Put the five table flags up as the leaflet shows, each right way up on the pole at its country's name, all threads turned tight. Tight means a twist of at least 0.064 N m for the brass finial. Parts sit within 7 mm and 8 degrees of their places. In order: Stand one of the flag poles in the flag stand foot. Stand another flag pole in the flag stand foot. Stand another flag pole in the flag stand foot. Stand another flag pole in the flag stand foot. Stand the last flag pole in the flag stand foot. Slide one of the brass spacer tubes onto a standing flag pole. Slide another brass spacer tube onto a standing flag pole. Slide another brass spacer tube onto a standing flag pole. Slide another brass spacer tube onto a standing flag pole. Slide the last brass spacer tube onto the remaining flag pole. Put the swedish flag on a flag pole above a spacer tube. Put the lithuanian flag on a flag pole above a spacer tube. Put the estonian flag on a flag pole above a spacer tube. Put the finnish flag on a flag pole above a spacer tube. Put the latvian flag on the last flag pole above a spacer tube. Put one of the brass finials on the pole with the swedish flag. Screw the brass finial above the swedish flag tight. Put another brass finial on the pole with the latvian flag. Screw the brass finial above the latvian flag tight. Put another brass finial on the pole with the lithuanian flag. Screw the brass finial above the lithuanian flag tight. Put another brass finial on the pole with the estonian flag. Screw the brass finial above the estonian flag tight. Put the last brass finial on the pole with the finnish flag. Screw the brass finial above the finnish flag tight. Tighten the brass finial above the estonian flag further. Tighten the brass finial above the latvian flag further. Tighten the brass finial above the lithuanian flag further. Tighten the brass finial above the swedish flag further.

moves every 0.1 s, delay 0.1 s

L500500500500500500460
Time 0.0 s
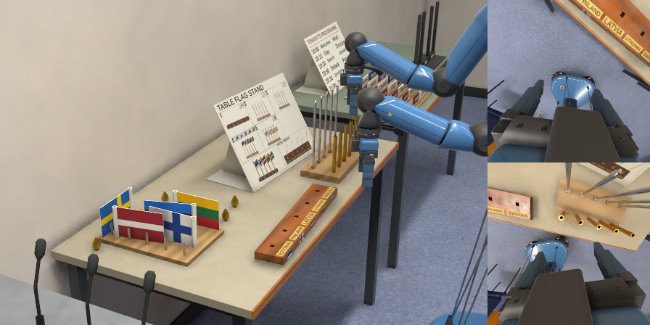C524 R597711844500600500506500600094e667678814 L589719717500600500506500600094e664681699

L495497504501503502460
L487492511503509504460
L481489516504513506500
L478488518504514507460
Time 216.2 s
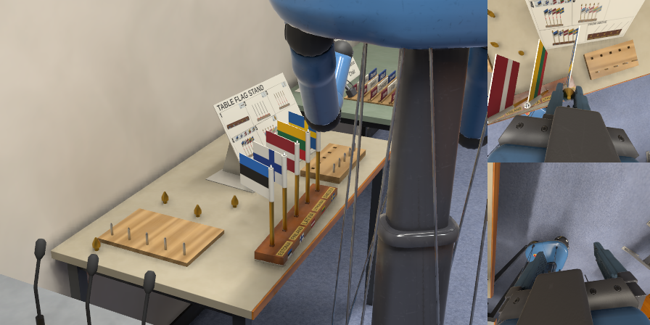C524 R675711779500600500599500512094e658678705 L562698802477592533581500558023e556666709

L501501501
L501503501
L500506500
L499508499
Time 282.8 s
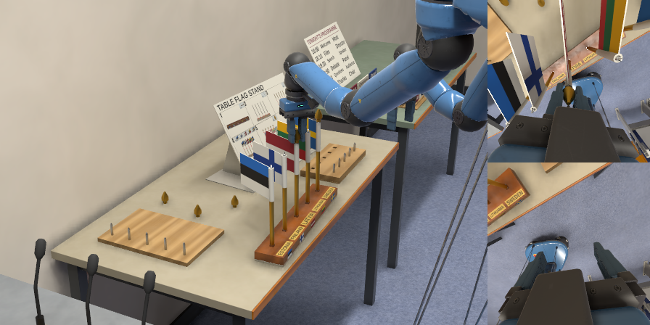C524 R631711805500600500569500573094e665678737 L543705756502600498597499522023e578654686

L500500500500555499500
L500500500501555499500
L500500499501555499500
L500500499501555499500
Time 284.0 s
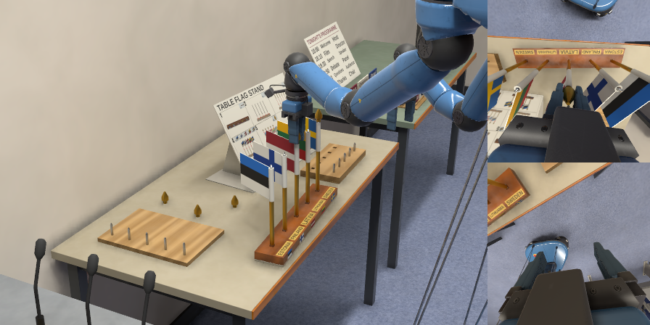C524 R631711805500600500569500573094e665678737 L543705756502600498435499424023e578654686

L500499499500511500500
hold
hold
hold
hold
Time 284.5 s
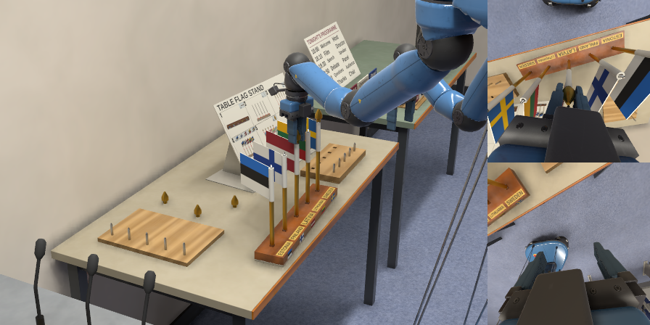C524 R631711805500600500569500573094e665678737 L543705756502600498422500438023e578654686

L500499500
hold
hold
L500499500500500500523
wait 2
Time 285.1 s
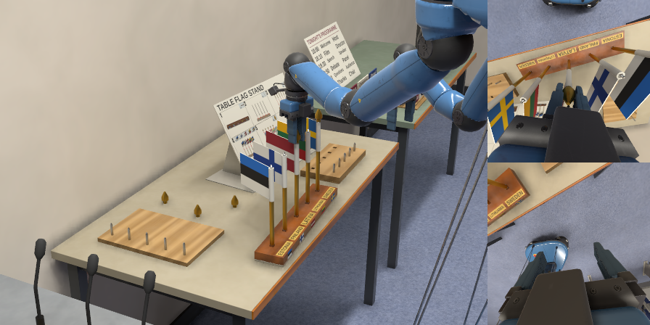C524 R631711805500600500569500573094e665678737 L543705756502600498422500438023e578654686

hold
hold
hold
L501494499
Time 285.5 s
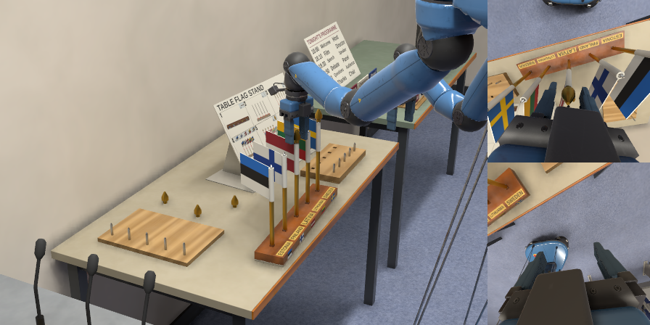C524 R631711805500600500569500573094e665678737 L543705756502600498422500438046e578654686

L501484499
L500477500
L500475500
L500482500
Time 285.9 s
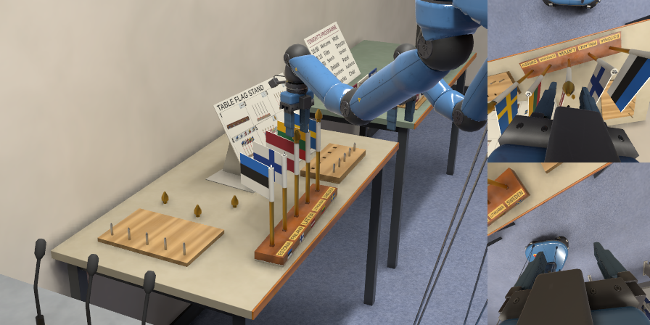C524 R631711805500600500569500573094e665678737 L543698756502600498422500438046e577653686

L500492500
hold
hold
hold
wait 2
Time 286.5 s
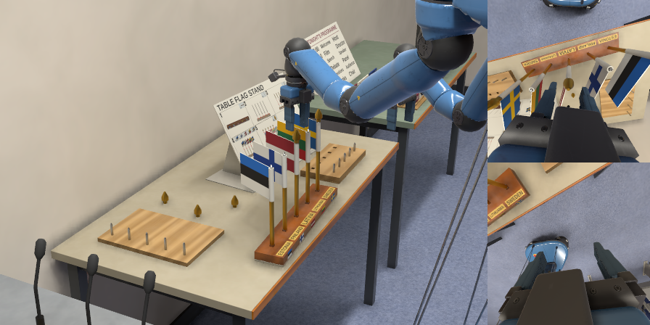C524 R631711805500600500569500573094e665678737 L543694756502600498422500438046e577652687

B503501498
B507503495
B510505492
B513507491
B517508489
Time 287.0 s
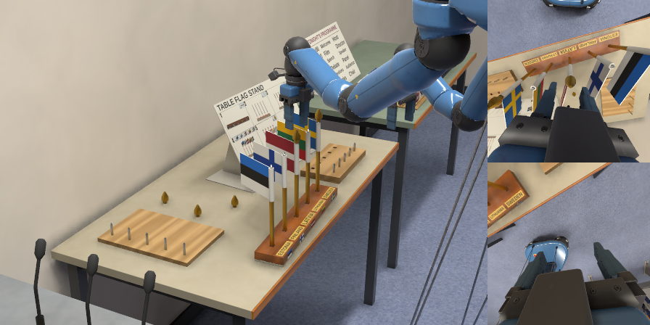C524 R631711806500600500570500572094e664678738 L542694758501600498421500439046e575652689

B520509487
B522510484
B524512482
B526512481
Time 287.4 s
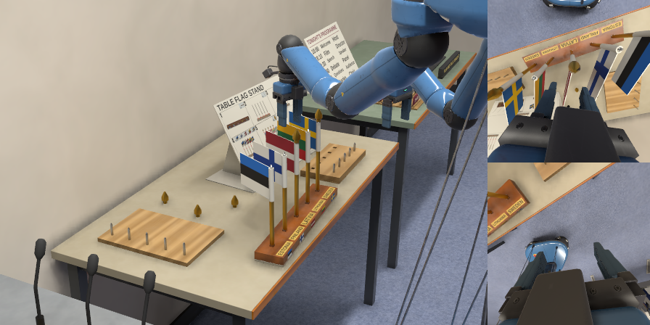C524 R628711810500600500572500569094e658678741 L537694766501600498419500442046e568652695

B528513480
B530514479
B532515478
B533515477
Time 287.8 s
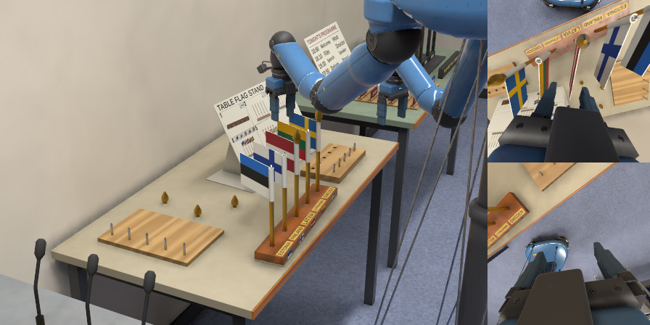C524 R625711816500600500577500564094e651678745 L532694778501600498415500447046e558652706

B533515477
B533515477
B533515477
B532515477
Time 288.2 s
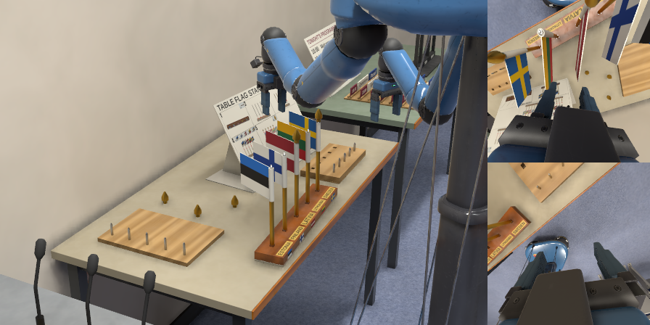C524 R622711824500600500581500559094e643678751 L526694792501600497412500453046e547652718

B531514477
B530514478
B529514479
B527513481
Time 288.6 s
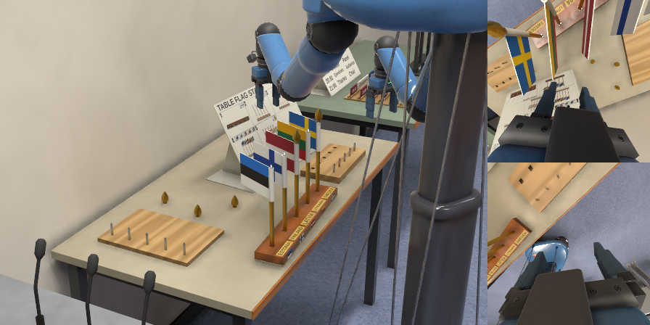C524 R620711831500600500585500553094e636678757 L522694806501600497409500460046e538652731

B526511482
B523510484
B520510486
B517509488
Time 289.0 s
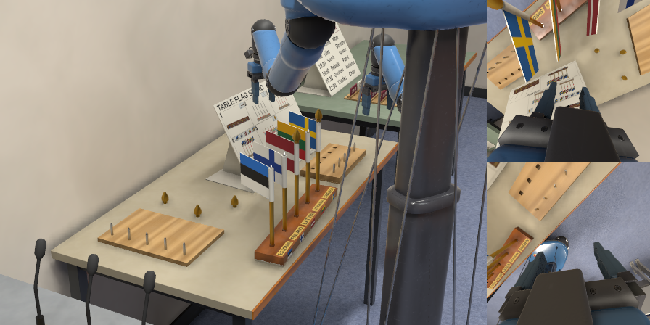C524 R618711838500600500588500548094e630678762 L519694818501600497406500465046e531652742

B514507490
B511505492
B508503495
B504502497
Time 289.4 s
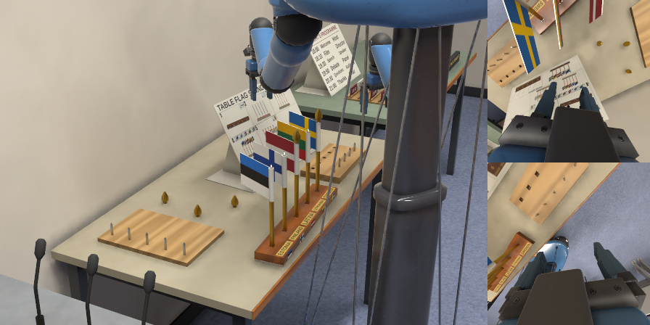C524 R617711841500600500589500545094e627678766 L518694825501600497405500468046e527652748

hold
hold
hold
hold
